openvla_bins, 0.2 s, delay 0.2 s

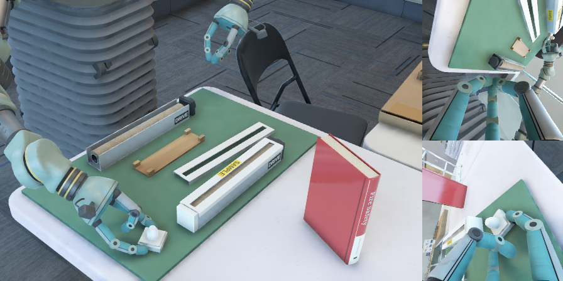R -118 170 958, 84 54 12, -50 65 58, 49, tips 0 28 102, 29 19 151, -29 19 149. L 7 -225 1370, -45 89 -3, 45 20 -87, 0, tips 0 7 146, 7 -4 147, -6 -4 147. Camera 727, 2 -82 -57

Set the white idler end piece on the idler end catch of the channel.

123 113 126 121 104 139 61 128 128 128 128 128 128 128 128 128 128 128 128 128 128 128 1 128 128 128 128 128 128 128 128 128
